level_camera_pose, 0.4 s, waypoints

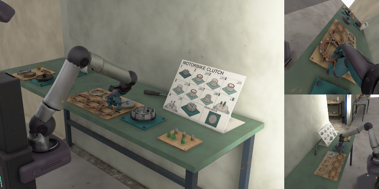R -149 763 1755, 0 100 0, -69 0 72, 13, tips 17 27 106, 17 67 107, 6 43 74, -10 40 66, -21 39 59. Base. Camera 787, 0 36 93, 100 0 0
R463691689500600500431500572013t500500500i500500500m500500500r500500500l500500500 B500500500

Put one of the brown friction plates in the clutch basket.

R459697689500600500431500572013i499500500
